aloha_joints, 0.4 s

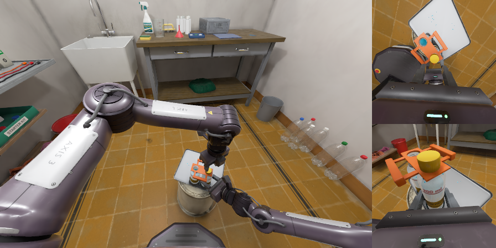R joints 24 62 -90 112 25 -12 -134, 411 -110 478, 68 54 -49, 62 -78 0, 50. L joints 99 -7 -104 84 -76 11 32, 406 -112 630, 0 0 -100, 50 -86 0, 42. Torso joints 434. Base. Camera 136 -2 1149, 72 0 -69, 0 -100 0
[1.736, -0.128, -1.816, 1.464, -1.320, 0.186, 0.554, 0.38, 0.426, 1.075, -1.566, 1.947, 0.441, -0.210, -2.346, 0.45, 0.434, 0.000, 0.000, 0.000]

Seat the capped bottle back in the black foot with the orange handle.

[1.736, -0.128, -1.816, 1.465, -1.320, 0.186, 0.555, 0.38, 0.442, 1.092, -1.564, 1.952, 0.403, -0.185, -2.338, 0.42, 0.434, 0.000, 0.000, 0.000]
